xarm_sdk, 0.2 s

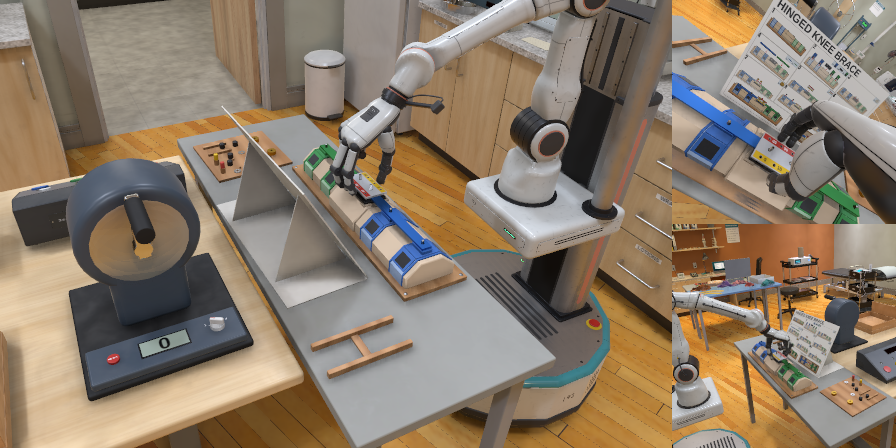R 551 -27 100, 0 1 -100, 100 7 0, 63, tips 22 24 176, 34 108 178, 9 109 178, -14 57 88, -31 56 81. Base. Camera 1107 1013 825, -34 -73 -59, -91 41 2
arm.set_servo_cartesian([550.5, -26.8, 99.5, -179.9, -0.8, 94.1])
arm.set_gripper_position(393)
arm.move_thumb(21.7, 24.4, 176.2)
arm.move_index(33.6, 108.4, 178.0)
arm.move_middle(8.7, 109.0, 178.0)
arm.move_ring(-14.0, 57.4, 88.3)
arm.move_little(-30.6, 55.8, 80.9)
base.move(0.0, 0.0, 0.0)

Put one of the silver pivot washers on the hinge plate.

arm.set_servo_cartesian([551.1, -27.0, 103.5, -179.9, -0.8, 94.1])
arm.set_gripper_position(395)
arm.move_thumb(21.8, 24.9, 176.2)
arm.move_index(33.6, 109.4, 178.0)
arm.move_middle(8.7, 108.4, 177.9)
arm.move_ring(-14.0, 57.5, 91.4)
arm.move_little(-30.0, 55.5, 83.5)
base.move(0.1, 0.0, 0.0)
